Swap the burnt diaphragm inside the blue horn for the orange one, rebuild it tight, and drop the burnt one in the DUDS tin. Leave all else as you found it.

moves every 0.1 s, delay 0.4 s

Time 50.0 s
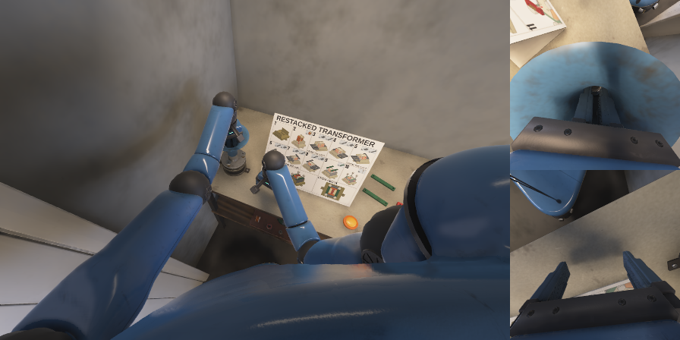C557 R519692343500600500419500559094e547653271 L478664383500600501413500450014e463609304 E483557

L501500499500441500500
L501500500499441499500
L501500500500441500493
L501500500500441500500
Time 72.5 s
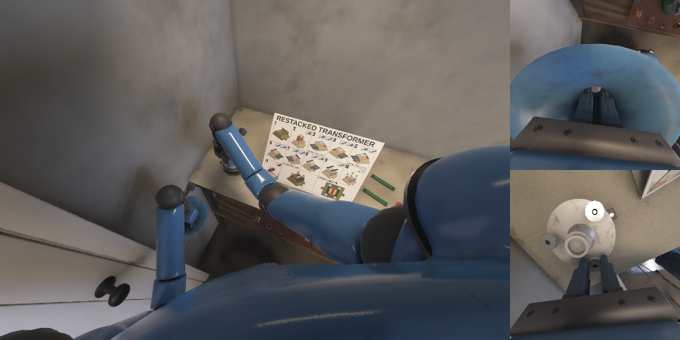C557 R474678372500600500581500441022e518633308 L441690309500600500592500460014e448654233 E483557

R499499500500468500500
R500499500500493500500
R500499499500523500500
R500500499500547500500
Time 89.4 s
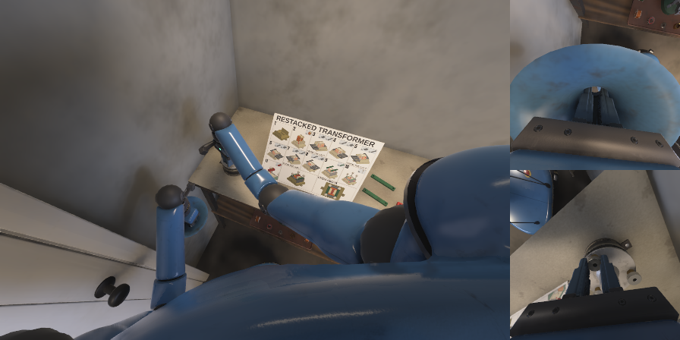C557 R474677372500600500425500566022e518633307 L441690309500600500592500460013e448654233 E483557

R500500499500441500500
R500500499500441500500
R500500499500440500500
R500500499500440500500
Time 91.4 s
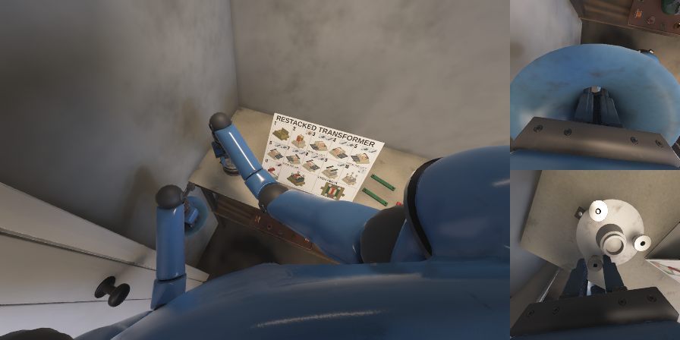C557 R473677372500600500593500536029e518633308 L441690309500600500592500460013e448654233 E483557

R500500500500560500500
R500499500500559500500
R500499500500559500500
R500500500500559500500
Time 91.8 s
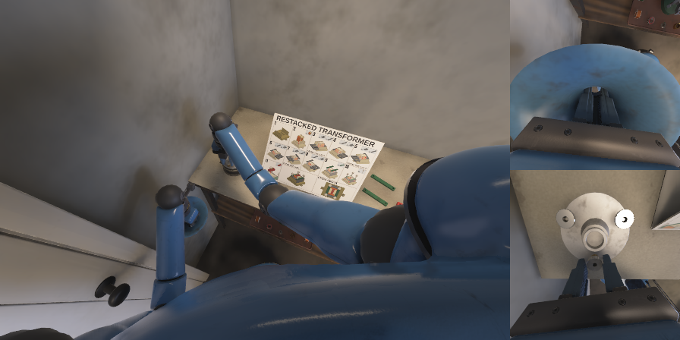C557 R474677372500600500595500469029e518633307 L441689309500600500592500460013e448654233 E483557

R500500499500559500500
R500499499500559500500
R500499500500559500500
R500500500499559500500
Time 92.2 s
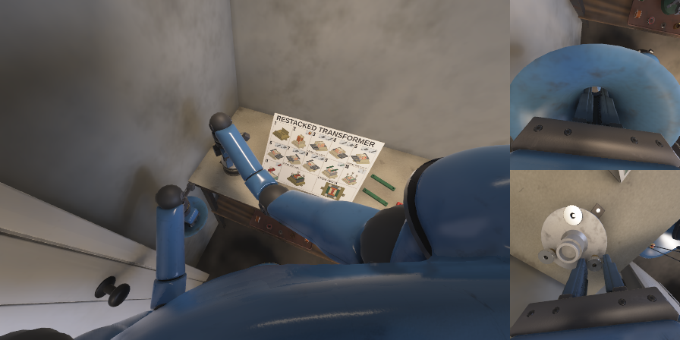C557 R474677372500600500535500406029e518633307 L441690309500600500592500460013e448654233 E483557

R500500500499560500500
R500499500500559500500
R500500500500559500500
R500500499500559500500
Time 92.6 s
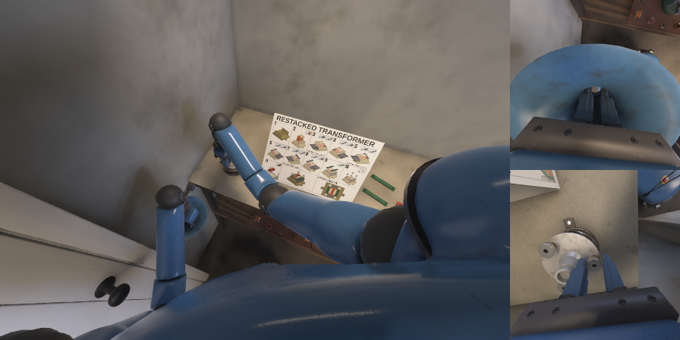C557 R474677372500600500449500414029e518633307 L441690309500600500592500460013e448654233 E483557

R500500500500559500500
R500500500500559500500
R501499500500559500500
R501499499500559500500
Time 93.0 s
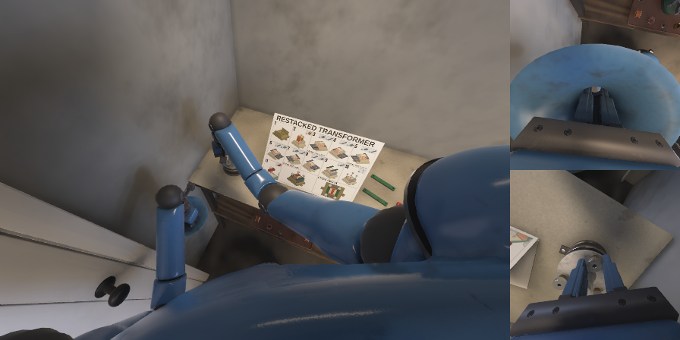C557 R473677372500600500400500497029e518633307 L441690309500600500592500460013e448654233 E483557

R500500499500559500500
R500500500500559500500
R500499500500559500500
R500500500500559500500
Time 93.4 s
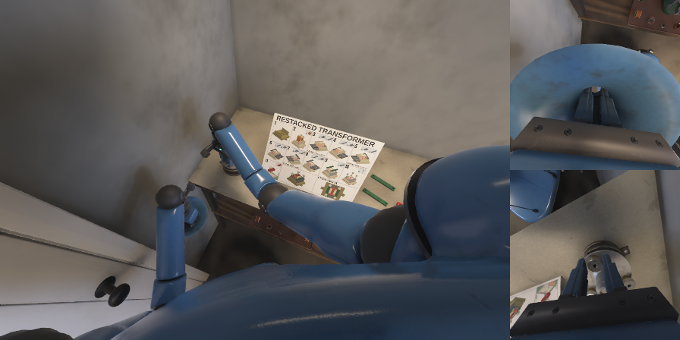C557 R474677372500600500427500568029e518633307 L441690309500600500592500460013e448654233 E483557

R500500500500559500500
R500500500500556500471
R500499500501536500500
R500499500501515500500
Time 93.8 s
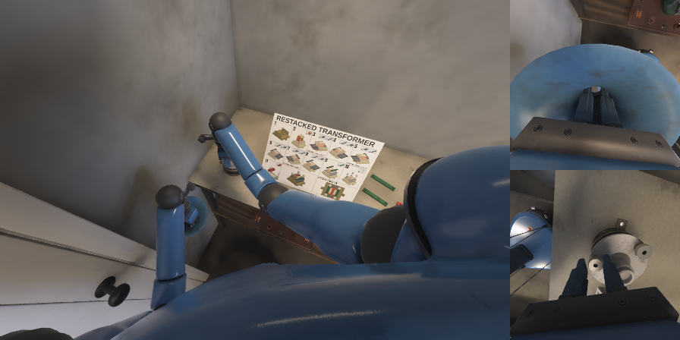C557 R474677372500600500507500600029e518633308 L441690309500600500592500460013e448654233 E483557

R500500499500504500500
hold
hold
hold
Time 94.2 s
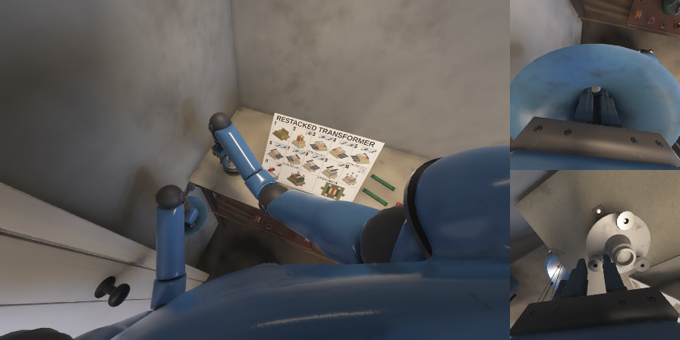C557 R474677372500600500566500575027e518633307 L441690309500600500592500460013e448654233 E483557

hold
R500500499500475500500
R500500500500450500500
R500500500500441500500
R500500500500441500500
R500500500500441500500
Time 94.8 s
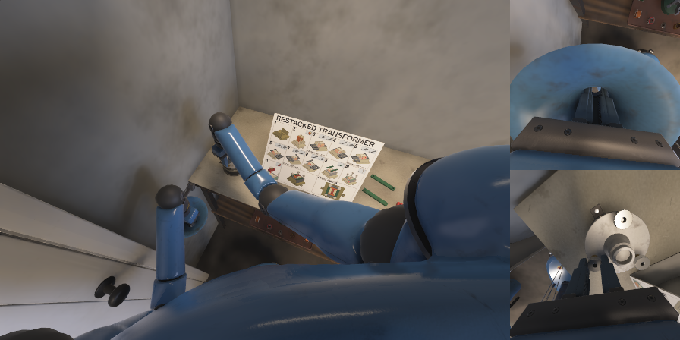C557 R474677372500600500564500576023e518633307 L441690309500600500592500460013e448654233 E483557

R500500499500440500500
R500500499500440500500
R500500499500441500500
R500500499500441500500
